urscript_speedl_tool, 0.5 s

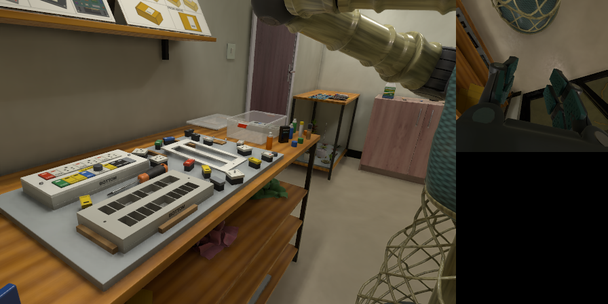R 460 125 356, 0 100 -1, 37 -1 -93, 55. Base. Camera 1138, 2 34 94, 100 -5 0

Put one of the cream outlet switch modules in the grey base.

speedl(in_tool([-0.024, -0.223, 0.000, 0.00, 0.00, -0.13]), a=5)
rq_move(130)
set_base([0.000, 0.000, 0.000])
